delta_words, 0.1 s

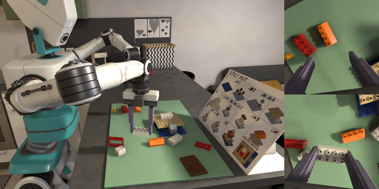R -10 421 676, -1 100 -1, 98 1 -21, 62. L -44 425 977, 2 100 6, 98 -1 -20, 79. Base. Camera 1415, -1 37 93, 100 2 0

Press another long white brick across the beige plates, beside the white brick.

R right 38 up 9 away 47 ccw 6 tipright 1 close 10 L left 28 down 7 away 19 tipaway 3 cw 20 tipright 1 B500500500
